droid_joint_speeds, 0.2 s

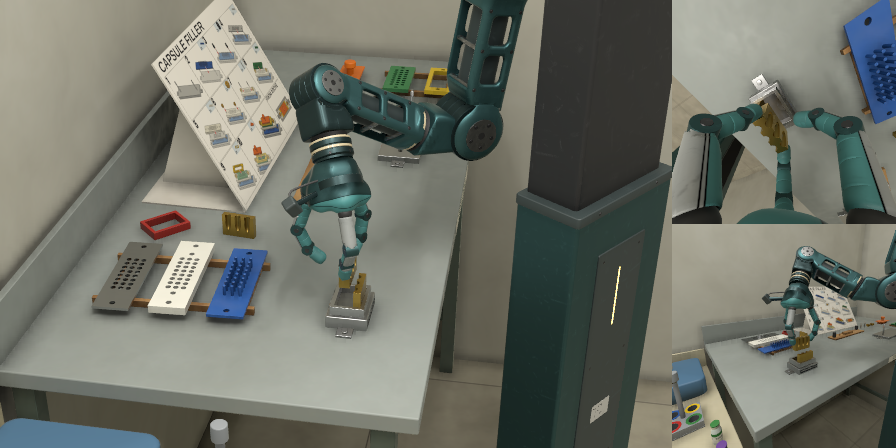R joints -71 2 118 43 -109 113, 108 302 100, 0 0 -100, 92 -40 0, 50, tips 0 -38 153, 19 11 149, -34 20 153. Torso joints 790. Base. Camera -914 1258 930, 64 -60 -48, -68 -73 0

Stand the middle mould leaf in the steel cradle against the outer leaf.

[-0.02, -0.07, -0.20, -0.06, 0.21, -0.18, 0.76, 0.000, 0.000, 0.000, 0.000, 0.000, 0.000, 0.000, 0.000, 0.000, 0.000, 0.000, 0.000, 0.00]
